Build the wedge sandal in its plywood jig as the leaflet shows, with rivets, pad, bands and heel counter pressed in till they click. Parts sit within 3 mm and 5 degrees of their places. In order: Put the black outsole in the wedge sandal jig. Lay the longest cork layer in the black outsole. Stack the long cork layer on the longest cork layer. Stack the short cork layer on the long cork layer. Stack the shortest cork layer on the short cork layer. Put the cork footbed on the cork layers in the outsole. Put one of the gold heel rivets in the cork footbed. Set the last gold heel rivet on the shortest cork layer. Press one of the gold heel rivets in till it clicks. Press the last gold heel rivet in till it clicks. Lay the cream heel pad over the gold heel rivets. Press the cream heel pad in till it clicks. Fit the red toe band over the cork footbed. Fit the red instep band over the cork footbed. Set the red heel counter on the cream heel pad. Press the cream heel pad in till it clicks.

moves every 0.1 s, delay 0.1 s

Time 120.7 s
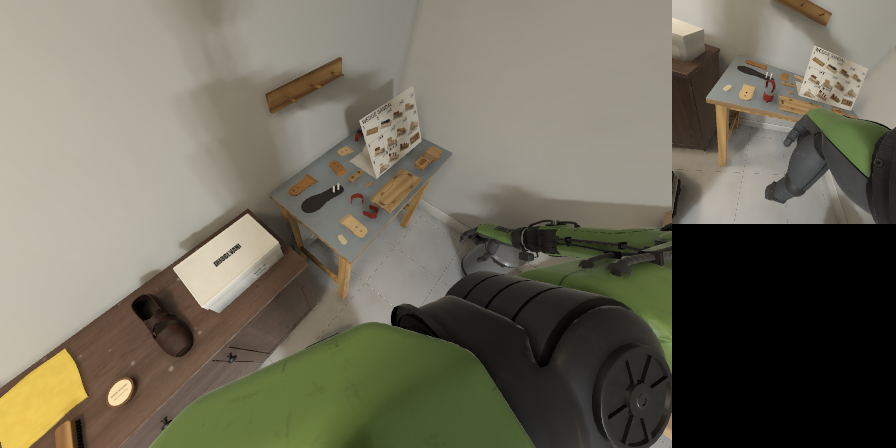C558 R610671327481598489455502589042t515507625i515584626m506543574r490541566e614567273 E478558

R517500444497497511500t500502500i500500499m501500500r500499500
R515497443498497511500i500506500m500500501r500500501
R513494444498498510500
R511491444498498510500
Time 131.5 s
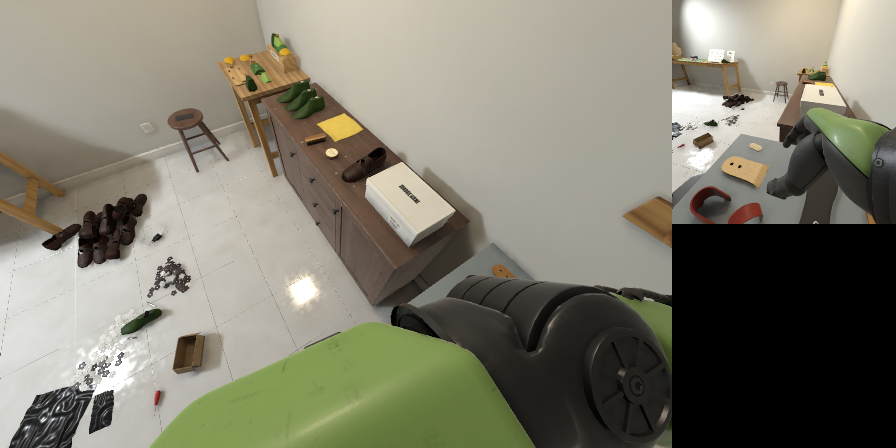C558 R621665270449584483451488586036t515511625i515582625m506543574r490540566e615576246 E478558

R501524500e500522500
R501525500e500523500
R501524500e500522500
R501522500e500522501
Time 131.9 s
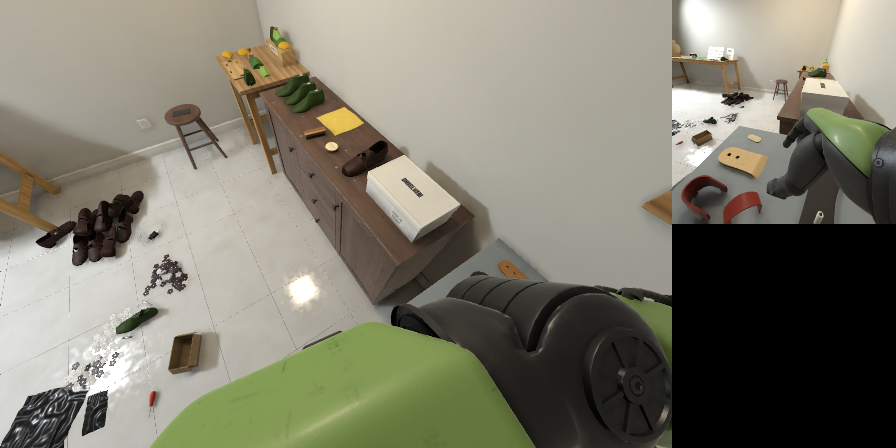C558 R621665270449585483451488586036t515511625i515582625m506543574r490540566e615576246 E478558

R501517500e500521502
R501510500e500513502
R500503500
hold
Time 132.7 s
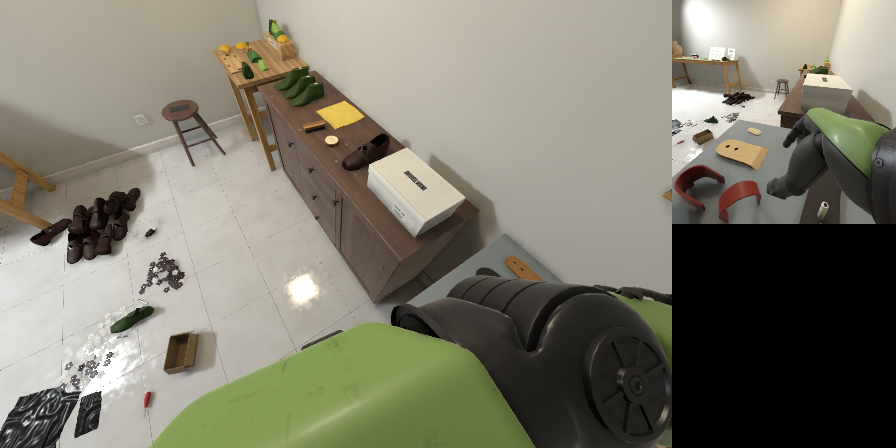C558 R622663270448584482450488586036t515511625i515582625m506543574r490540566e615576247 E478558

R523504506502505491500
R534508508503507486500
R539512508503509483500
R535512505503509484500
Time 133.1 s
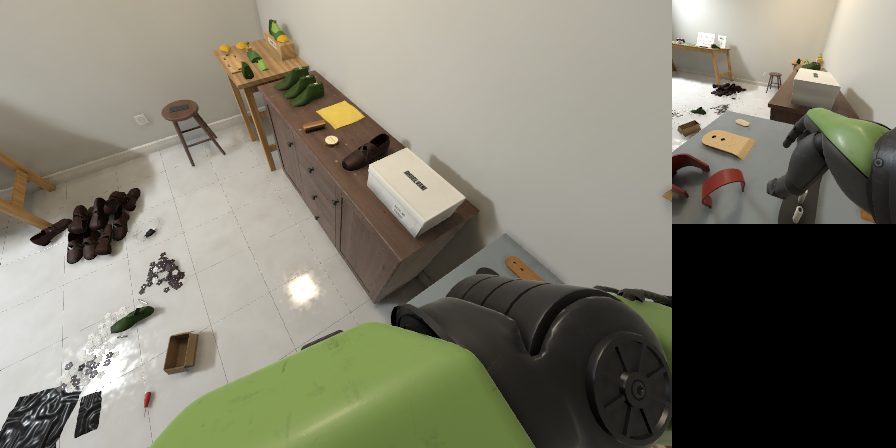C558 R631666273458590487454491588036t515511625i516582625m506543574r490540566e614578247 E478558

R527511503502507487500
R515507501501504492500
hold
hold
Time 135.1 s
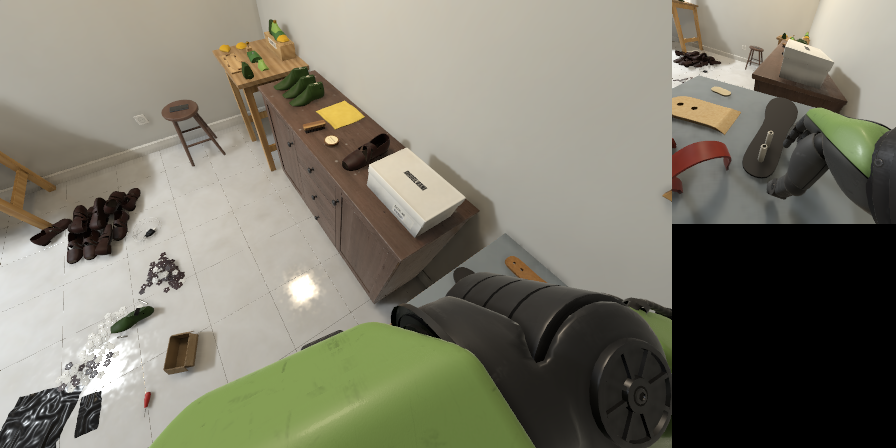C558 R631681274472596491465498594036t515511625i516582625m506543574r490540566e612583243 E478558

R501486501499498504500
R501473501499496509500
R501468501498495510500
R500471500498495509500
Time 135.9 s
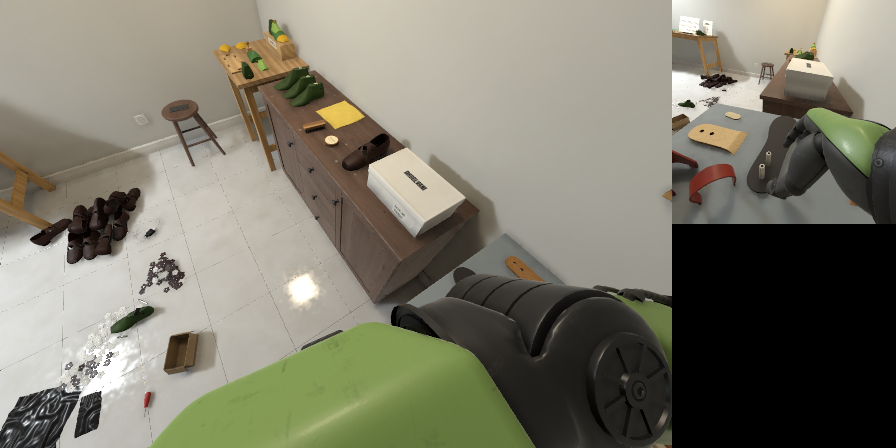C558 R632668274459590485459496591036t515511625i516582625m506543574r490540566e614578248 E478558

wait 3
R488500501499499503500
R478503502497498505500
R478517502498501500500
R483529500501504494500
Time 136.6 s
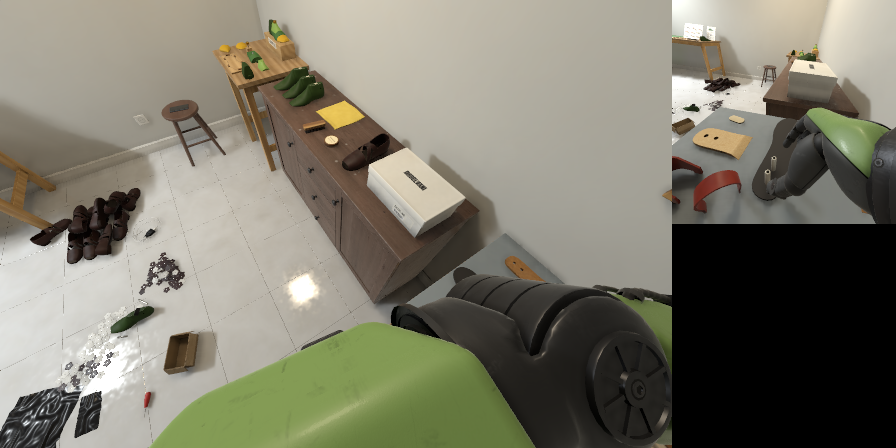C558 R627668275456588483457496590036t515511625i516582625m506543574r490540566e615577248 E478558

R490528499502505493500
R496520499502504493500
R499513500501502495500
R500508500501501497500
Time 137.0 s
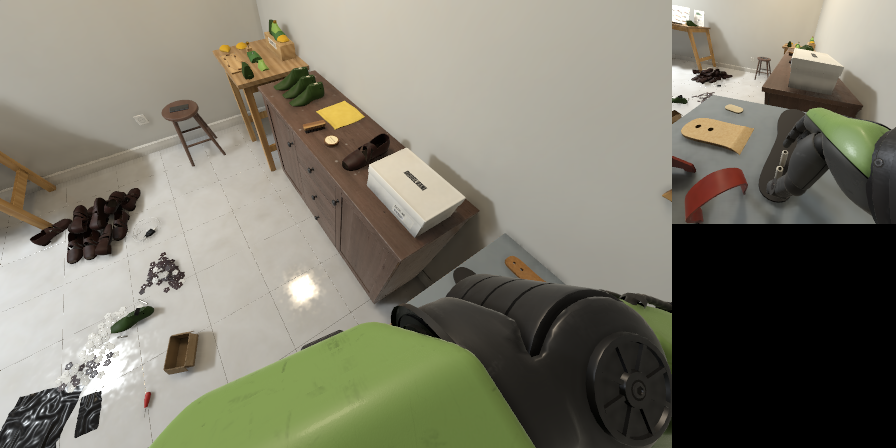C558 R622680275463592487463498593036t515511625i516582625m506543574r490540566e613580244 E478558

hold
hold
hold
Rt500504500i500496500
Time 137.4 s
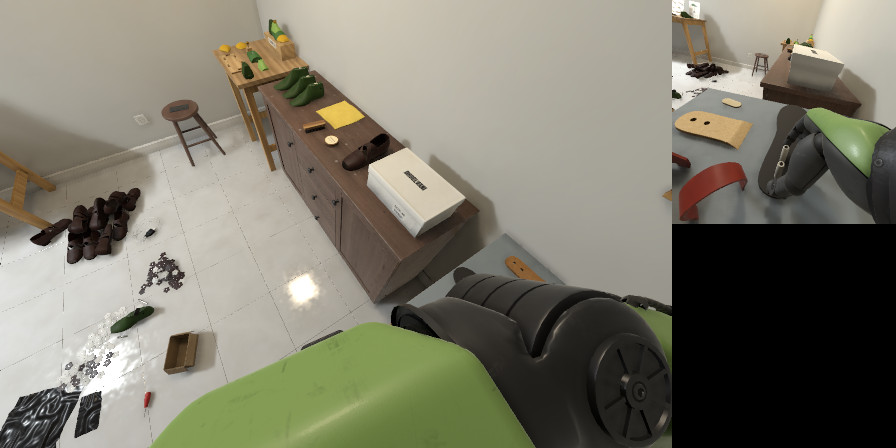C558 R623681275465593488463498593036t515511625i516582625m506543574r490540566e613580243 E478558

Rt500505500i500495500
Rt500505500i500495500
Rt500504500i500495500
Rt500504500i500495500
Rt500505500i500495500
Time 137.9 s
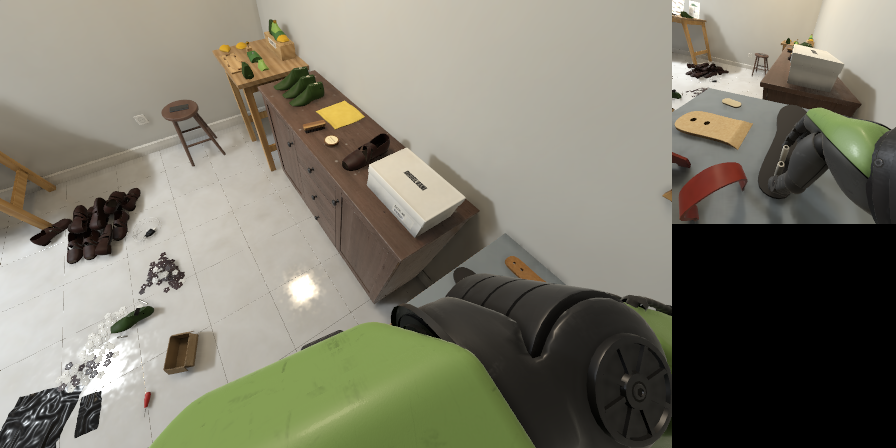C558 R623681275465593488463498593028t515517625i516576625m506543574r490540566e613580243 E478558

Rt499505500i499495500
Rt499506500i499495500
Rt500502500i500499500
Rt501506499i501495499m500500499r500500499
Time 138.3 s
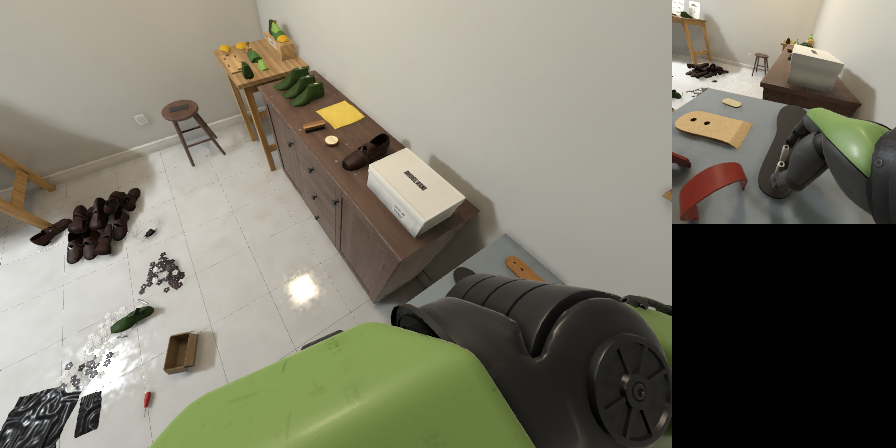C558 R623681275465593488463498593021t515521625i515571626m506543574r490541566e613580243 E478558

Rt501510498i501491498m500500497r500500497
Ri501490498
Rt500511498i501489498m500500497r500500497
Rm500500497r500500497
Rm500500497r500500497
Rt501511497m500500497r500500497
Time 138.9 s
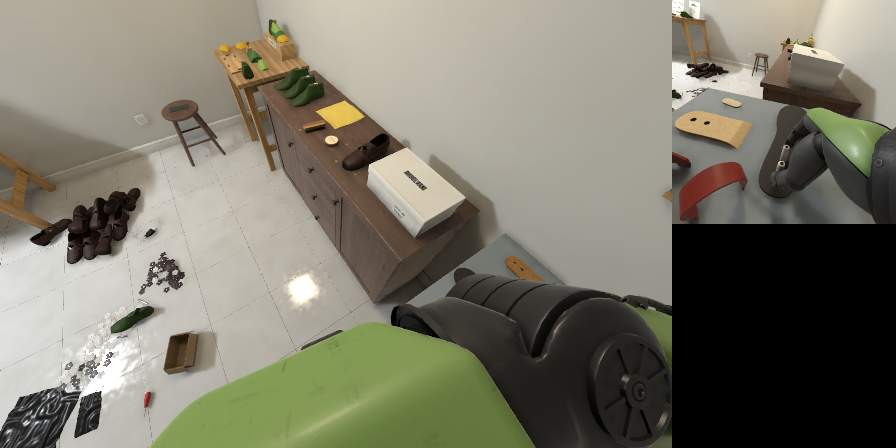C558 R623681275465593488463498593019t515523625i515570626m506544570r490541562e613580243 E478558

Ri501489497m500500497r500501497
Rm500500497
R499496500m500500497r500501498e500496500
R500489500e500489500
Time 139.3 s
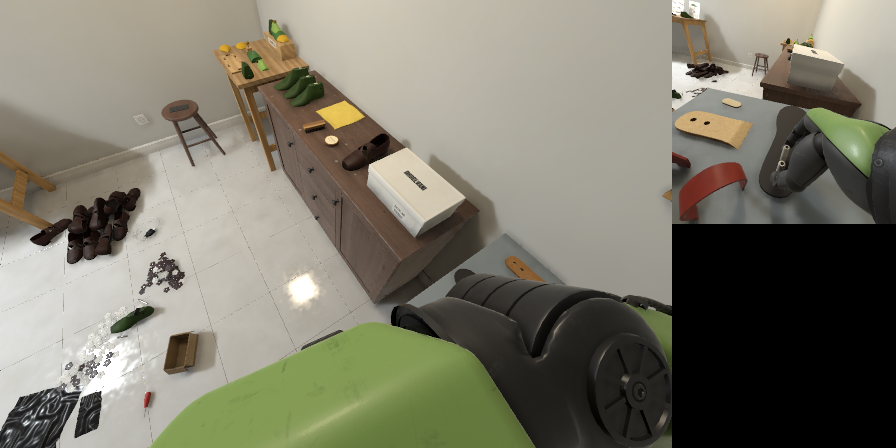C558 R623681275465593488463498593019t515523624i515569625m506544566r490541558e613580243 E478558

R500481500t501511498m500501498r500501498e500482500
R499475500e501477501
R499470500e501475502
R499471500e501476502
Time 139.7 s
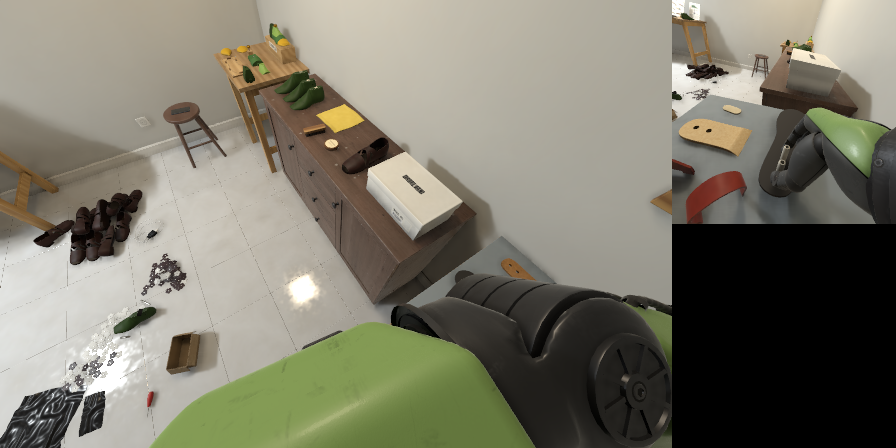C558 R623681275465593488463498593018t516523624i515569625m506544563r490543556e613580243 E478558

R499475500e500477501
R498476500e500478500
R498476499e500478500
R499476499e500478500
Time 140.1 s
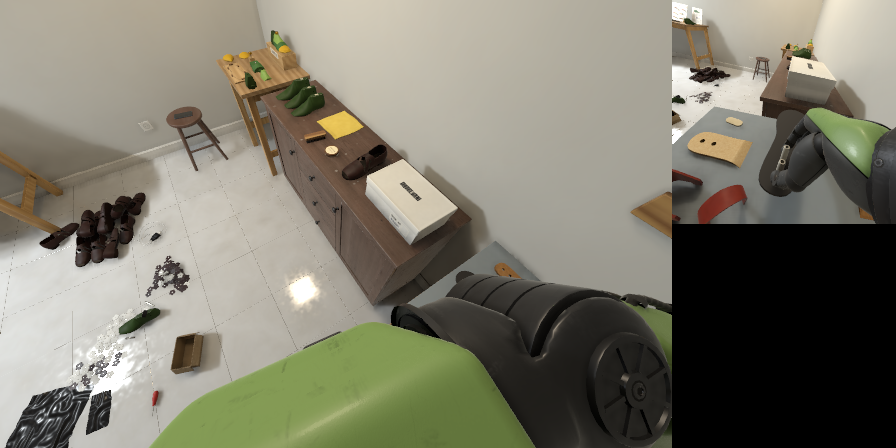C558 R623680275464592487463498593018t516524624i515569625m506545563r490543556e613580244 E478558

R499478500e499479499
R499483500e499481498
R499490500e499489498
hold
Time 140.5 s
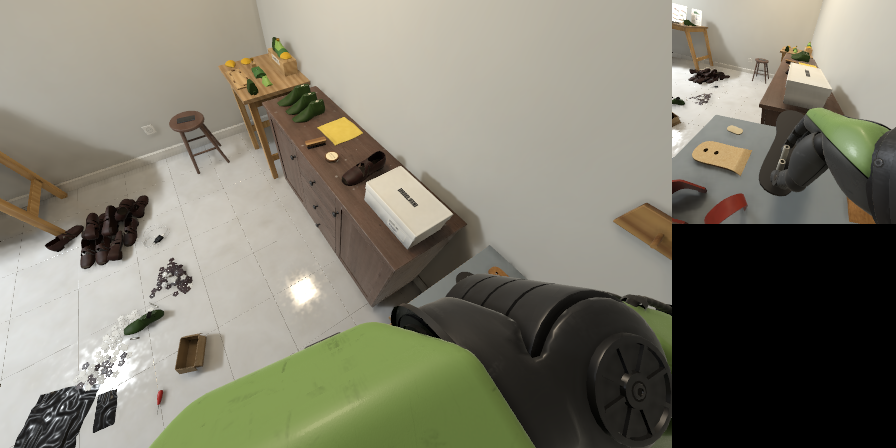C558 R623681275465593488463498593018t516524624i515569625m506545563r490543556e613580243 E478558

Rt499509498
hold
hold
R500497500500500501500
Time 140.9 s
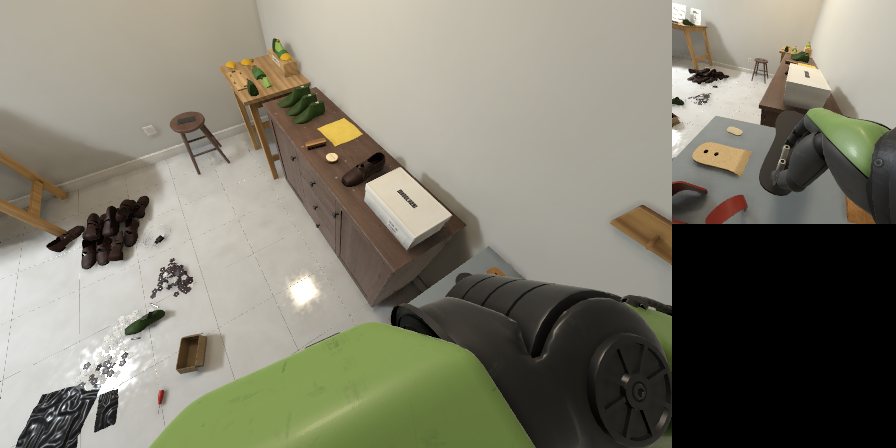C558 R622681275465593488463498593017t515524624i515569625m506545563r490543556e613580243 E478558

R501486500500498505500
R503473501499495509500
R505458503497493514500
R503449506494494517500
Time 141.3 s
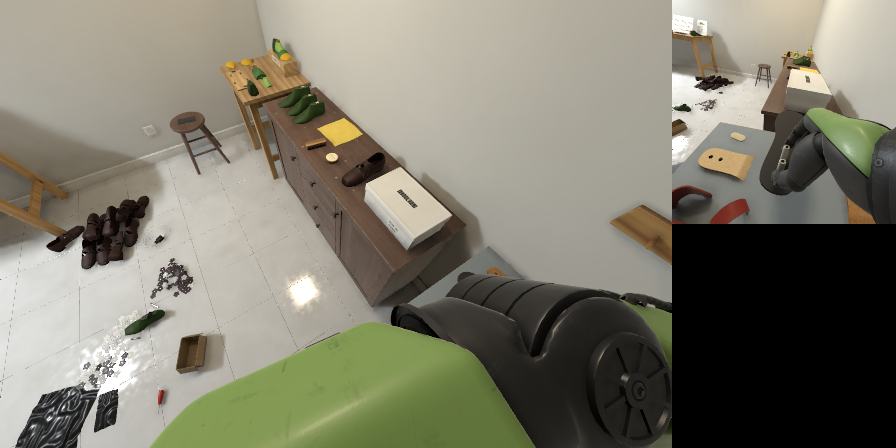C558 R623676275459590486460496592017t515525624i515569625m506545563r490543556e614579245 E478558

R497459514489499516500
R491475522484506512500
R486489527481510509500
R485497528481512506500
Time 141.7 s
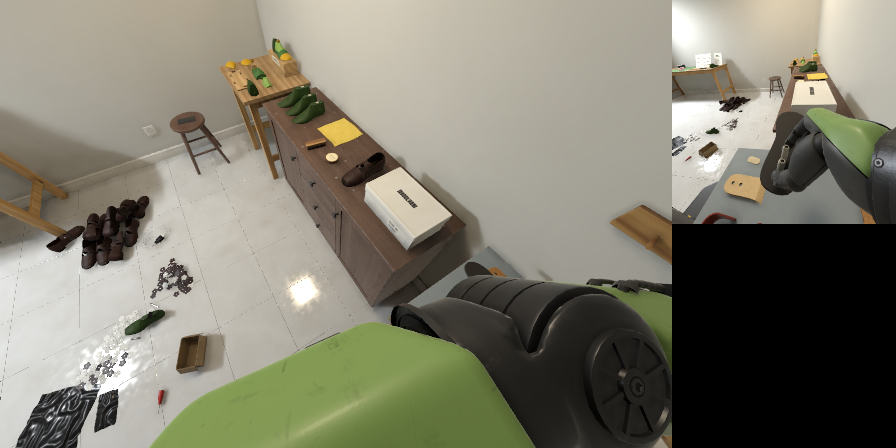C558 R622659280441576473460502592017t515525624i515569625m506545563r490543556e616574254 E478558

R484501528481514504500
R484502527481514504500
R484502526482515503500
R485502526482515503500
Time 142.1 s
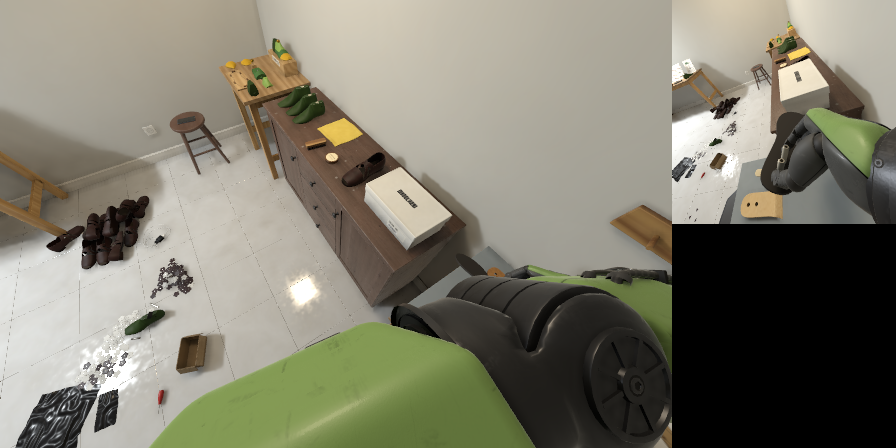C558 R615658292430562465477527594017t515525624i515569625m506545563r490543556e616570261 E478558

R485504524483516502500
R485509523485516500500
R486519522490515494500
R487528520495514489500
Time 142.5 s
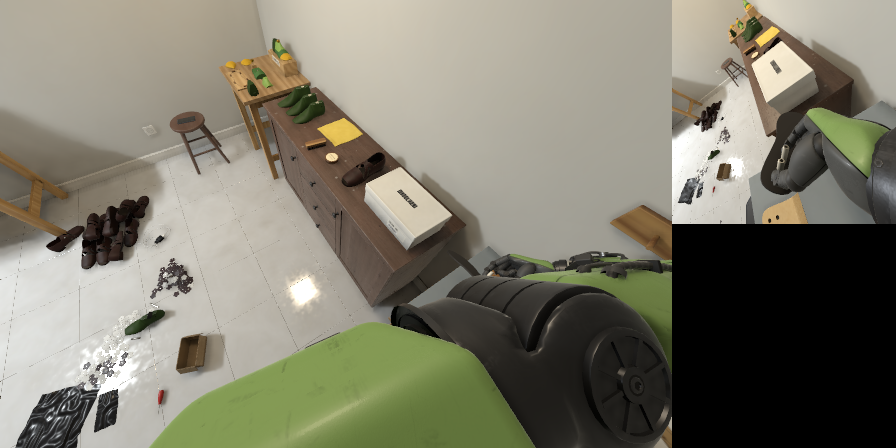C558 R608660302420551468497550587016t515525624i515568625m506545563r490543556e616568266 E478558

R489530517498512485500
R490528515500511484500
R491525514501510484500
R492522512501510484500
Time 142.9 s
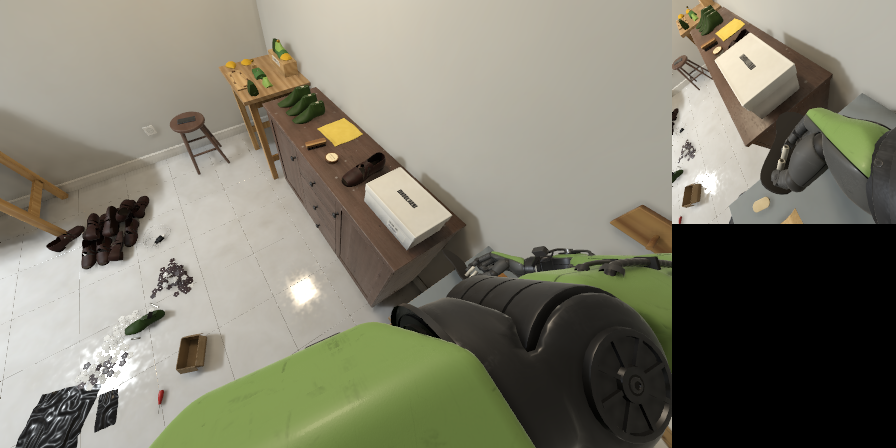C558 R603672310426564479522552582016t515525624i515568625m506545563r490543556e616567267 E478558

R494518510501510483500
R495514508501510483500
R495510506502510483500
R495506504502510483500
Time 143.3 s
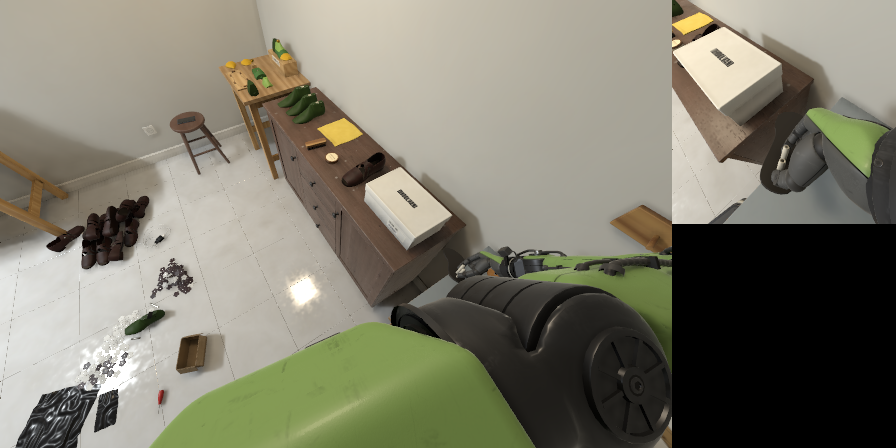C558 R600681315441580490546543578016t515525624i515568625m506545563r490543556e616567268 E478558

R496502502502510484500
R497498500502510484500
R497494499502510483500
R497490497502510483500
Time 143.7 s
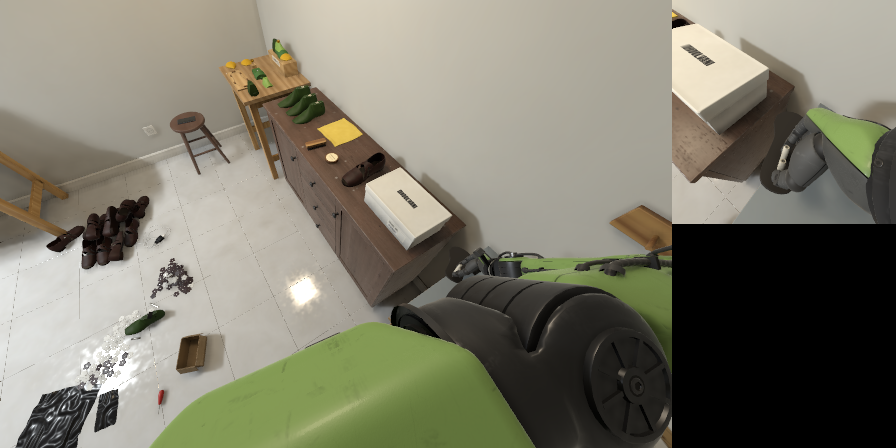C558 R599683317461592500566528570016t515525624i515568625m506545563r490543556e616567268 E478558

R498486495502510484500
R498482493503510484500
R498478492503510484500
R498474490504510485500
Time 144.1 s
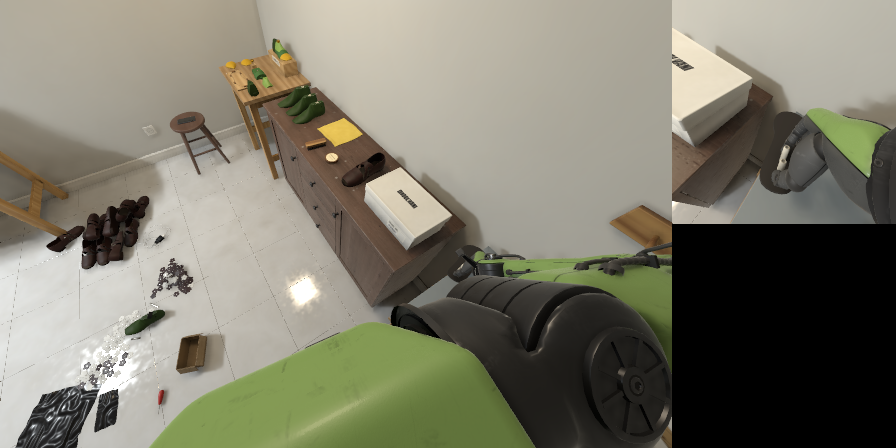C558 R599677315485599507580508560016t514525624i515568625m506545563r490543556e616567268 E478558

R499471488504510485500
R498468487505511485500
R497469489508513489500
R495473492510514495500
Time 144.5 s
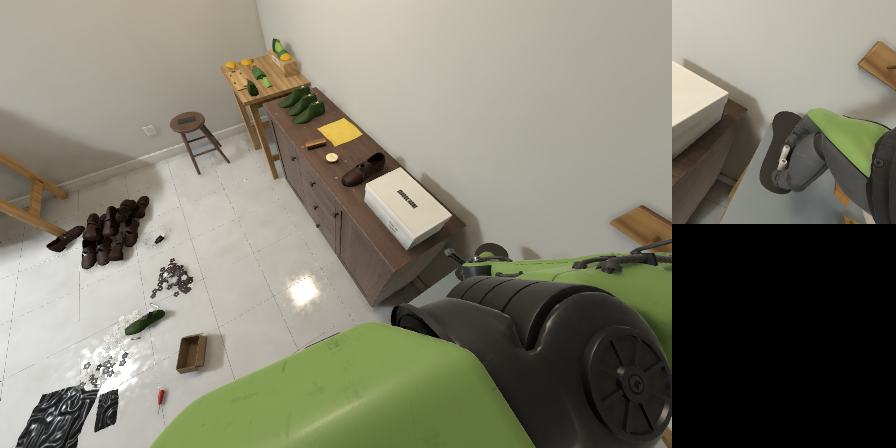C558 R599665310508599513587487547016t514525624i515568625m506545563r490543556e616566269 E478558

R494483496512515502500
R493493498514515508500
R493498497513517510500
R493498494512519508500
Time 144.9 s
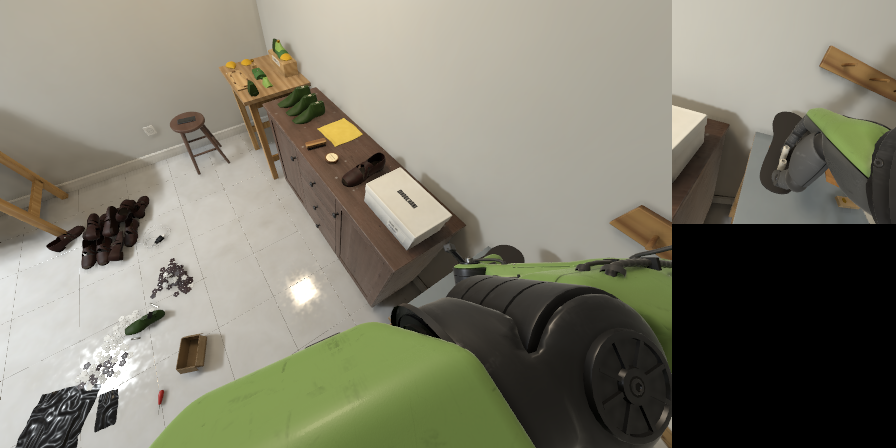C558 R597657308511595528596482523016t514525624i515568625m506545563r490543556e616567268 E478558

R493498489510521505500
R494498486507522502500
R494499484505523500500
R495499484504522499500
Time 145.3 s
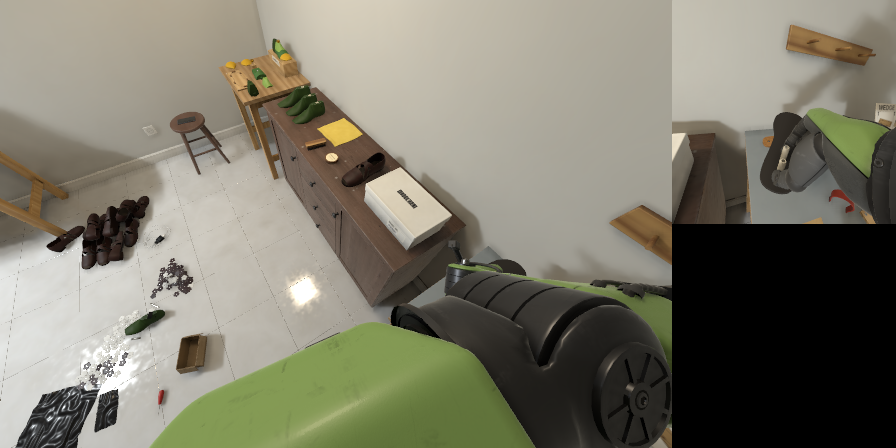C558 R594657305513592538599489491016t514525624i515568625m506545563r490543556e614580254 E478558

R496499486503519499500t502508499i502490498
R496500489502514499500
R498500493501508499500
hold
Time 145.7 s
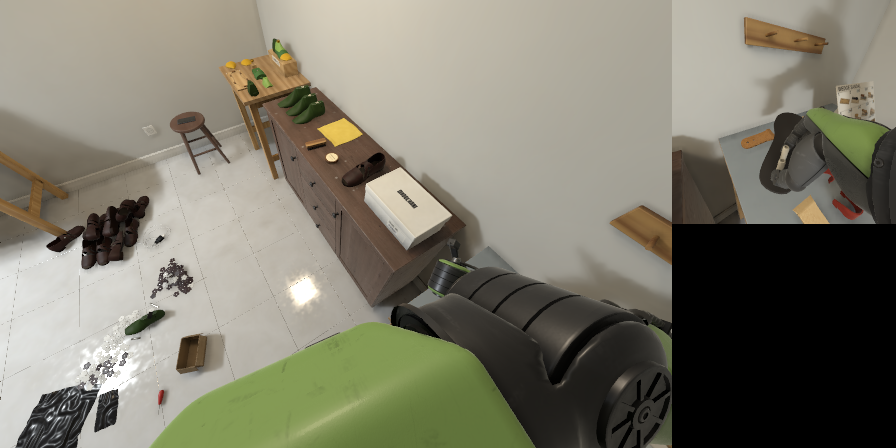C558 R592657298524590537593490463016t516525624i516568625m506545563r490543556e607594245 E478558

R500500500
hold
hold
B500500495
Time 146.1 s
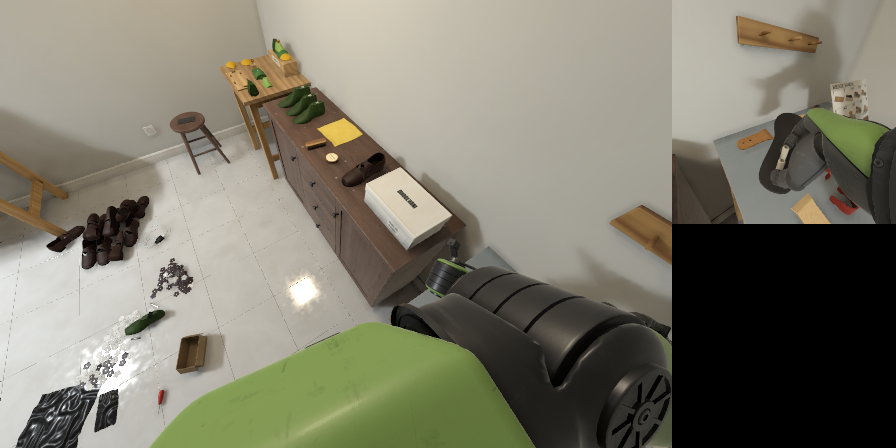C558 R592657298525590536592490461016t516525624i516568625m506545563r490543556e606595244 E478558

B500500485
Rt499508498 B500500473
B500500463
R501500498 B500500454
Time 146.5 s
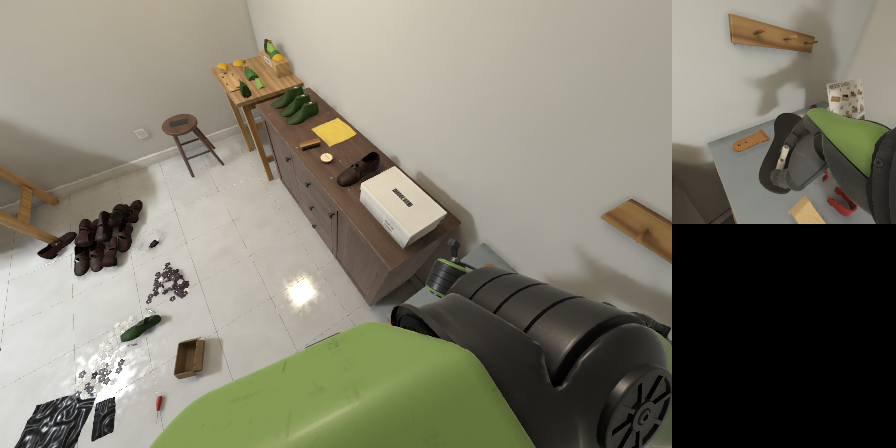C558 R592657298525590536592490461016t516525624i516568625m506545563r490543556e607595244 E478558

B500500445
R500499499 B500500437
B500500431
B500500426
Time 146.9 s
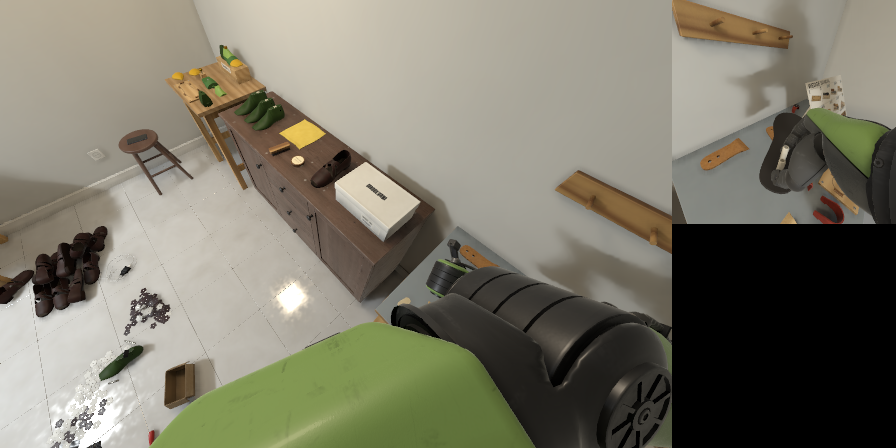C558 R592657297525590536592490461016t515525624i516568625m506545563r490543556e607594244 E478558

B500500423
B500500420
B500500420
B500500421
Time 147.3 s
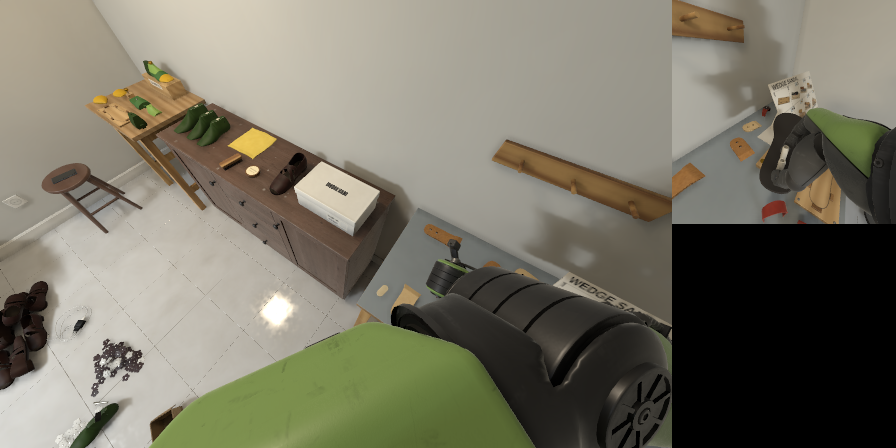C558 R592657298525590536592490461016t515525624i516568625m506545563r490543556e607594244 E478558

B500500423
B500500426
B500500431
B500500439
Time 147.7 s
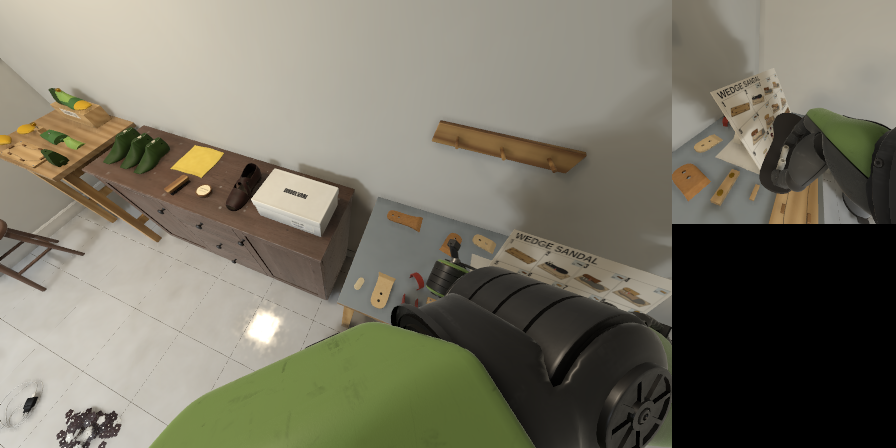C558 R592657298525590536592490461016t515525624i516568625m506545563r490543556e607594244 E478558

B500500446
B500500455
B500500465
B500500475
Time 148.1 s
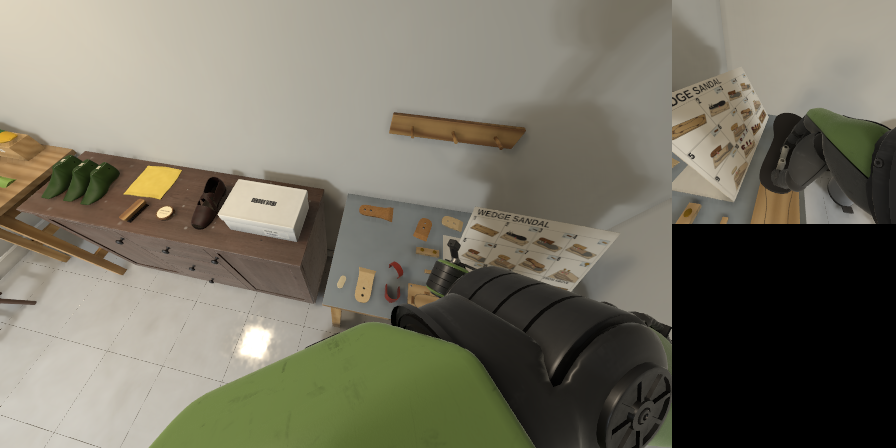C558 R592657298525590536592490461016t515525624i516568625m506545563r490543556e607594244 E478558

B500500485
R499499501t501507499 B498500497
B492500513
B483499531
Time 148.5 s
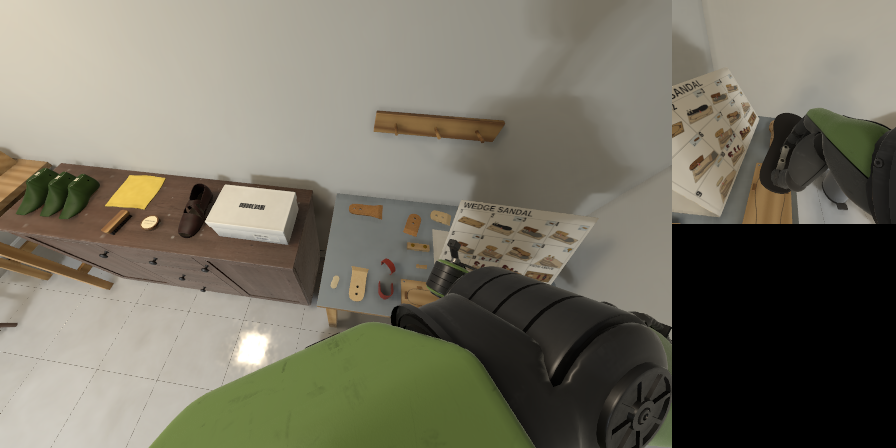C558 R592657298525590536592490461016t515525624i516567625m506545563r490543556e607594244 E478558

R500500499 B473499547
R500499499 B465498558
R500499498500499500500 B461498565
B460497567
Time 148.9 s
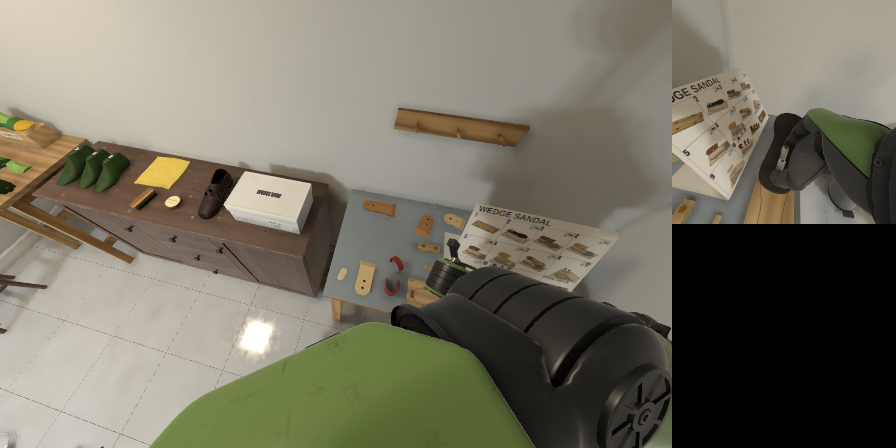C558 R592657298526590536592490461016t516525624i516567625m506545563r490543556e607595244 E478558

B462498564
B466498557
B474499544
B483499529
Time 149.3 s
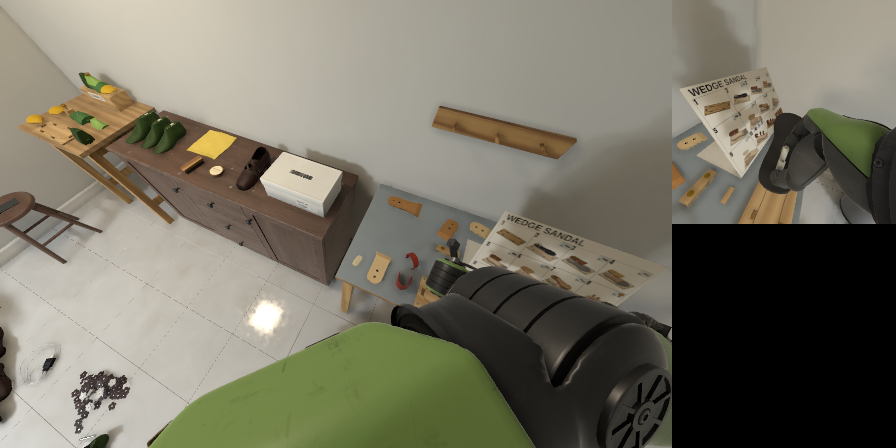C558 R592657298525590536592490462016t516525624i516567625m506545563r490543556e606595245 E478558

B493500512
R500500501
hold
hold
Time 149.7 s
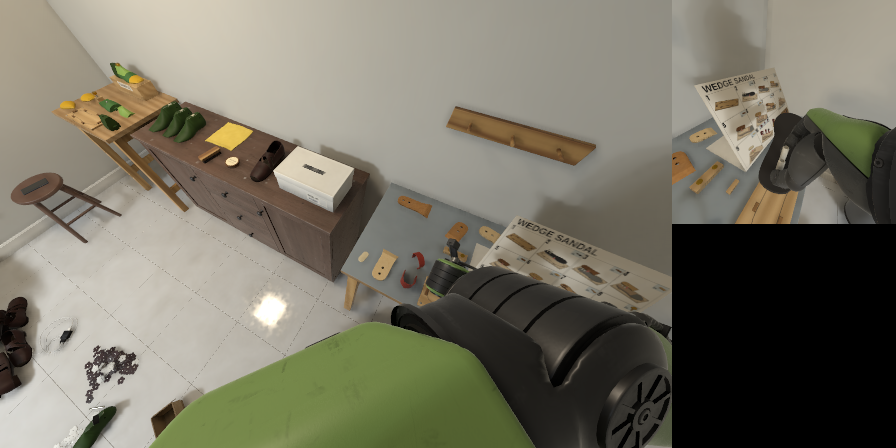C558 R592657298525590536592490462016t516525624i516567625m506545563r490543556e607594245 E478558

R500499499500501499500
hold
hold
hold
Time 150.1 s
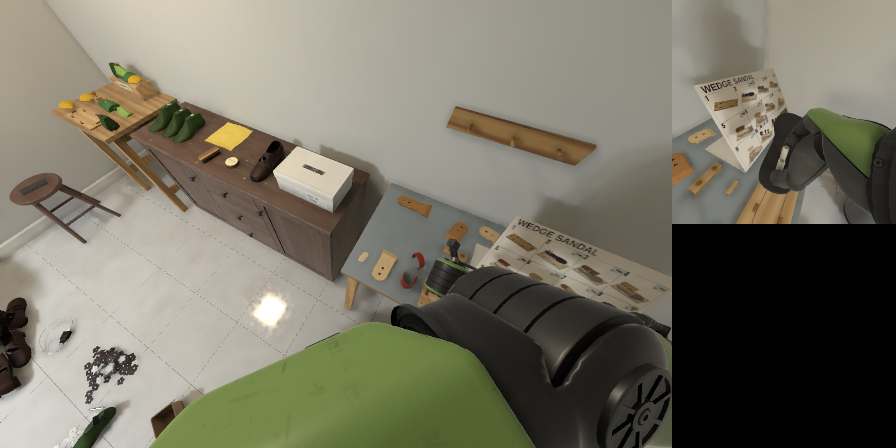C558 R592657298526590536592490461016t516525624i516567625m506545563r490543556e606595244 E478558

hold
R500504500e500504500
R500510499e500511500
R499517499e500518500
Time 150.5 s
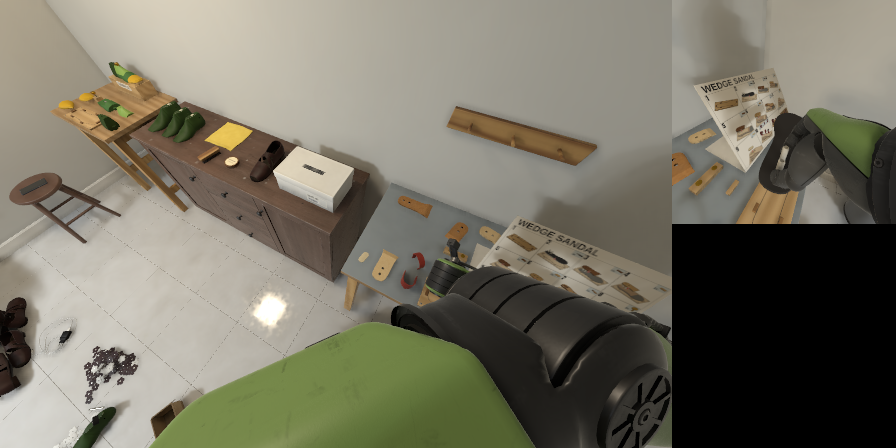C558 R592657298526590536592489461016t516525624i516567625m506545563r490543556e606595244 E478558

R499524500e499523499
R500529501e498526498
R499528500e498525498
R499524499e499523499
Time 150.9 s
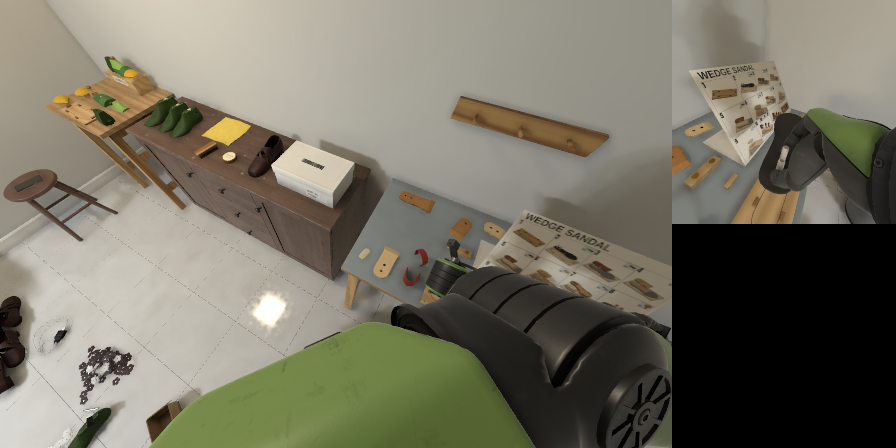C558 R592658298525590536592490461016t516525624i516567625m506545563r490543556e606595244 E478558

R499523499e500523499
R499523500e500523500
R499522500e500523500
R499519500e501521501
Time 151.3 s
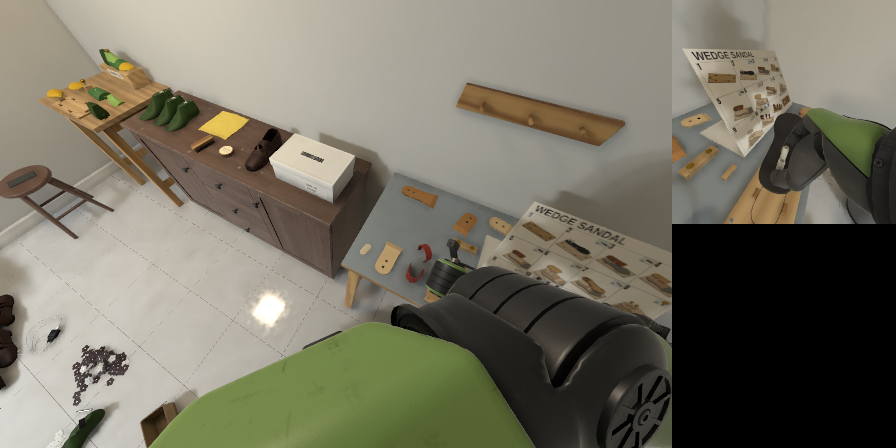C558 R592658298525590536592490461016t516525624i516567625m506545563r490543556e606595244 E478558

R499514500e501518502
R499507500
Rt499508498
hold
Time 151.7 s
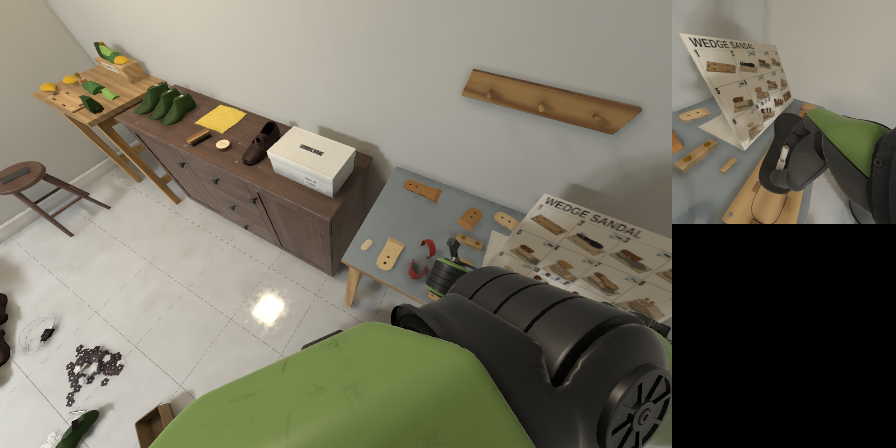C558 R592656298526590536592489461016t516525624i516567625m506545563r490543556e606595244 E478558

hold
hold
R501509500500503501500
R503519500500505502500
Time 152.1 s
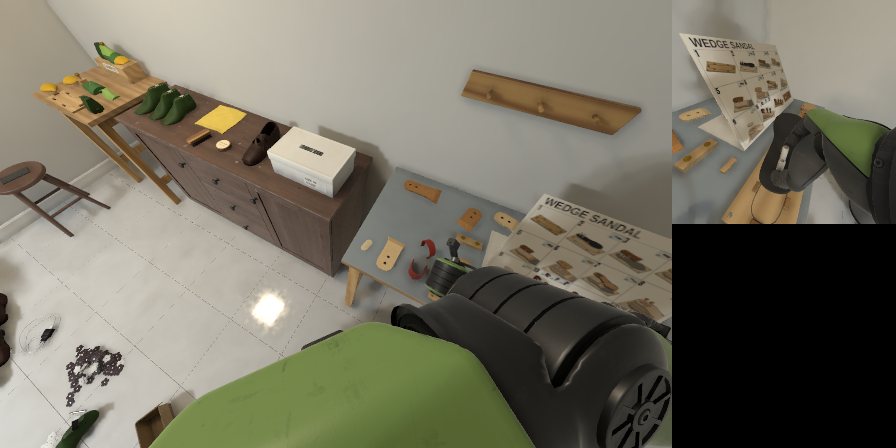C558 R592657298526590536592489461016t515525624i516567625m506545563r490543556e606595244 E478558

R504527499500507503500
R504531498500508503500
R502528498500507503500
R500521498500505503500
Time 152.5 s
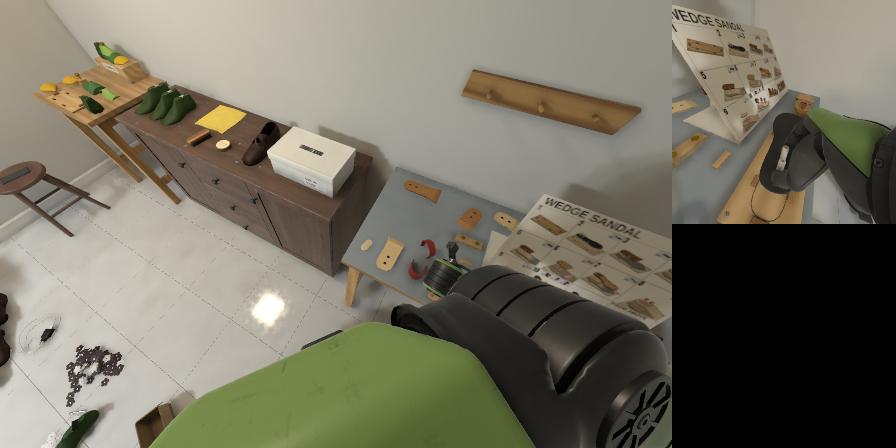C558 R593667298525591533588493452016t515525624i516567625m506545563r490543556e601602241 E478558

R500511499
R500504499
hold
hold
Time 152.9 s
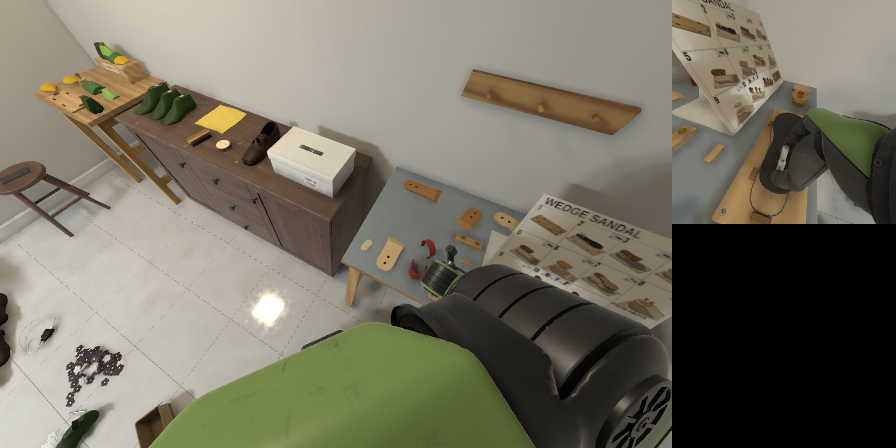C558 R594673297524591532586496448016t515525624i516567625m506545563r490543556e599605240 E478558

hold
hold
hold
R500499500 B500500504
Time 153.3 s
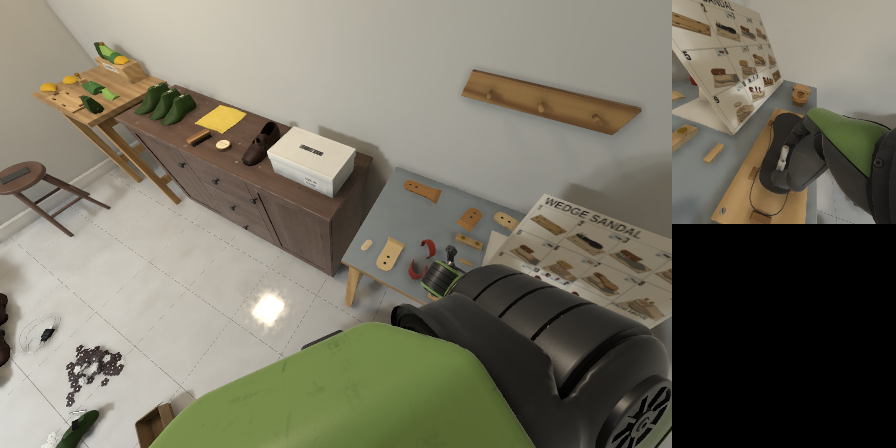C558 R594673297524592532586496448016t515525624i516567625m506545563r490543556e598605240 E478558

B500500517
B500500529
R499499501 B500500531
B500500520
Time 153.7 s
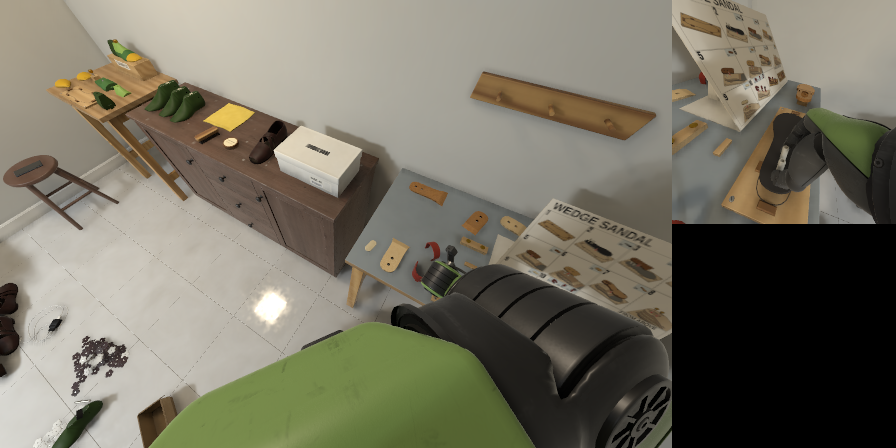C558 R594673297524591532586496448016t515525624i516567625m506545563r490543556e598605240 E478558

hold
Rt501508499
R501500499
hold
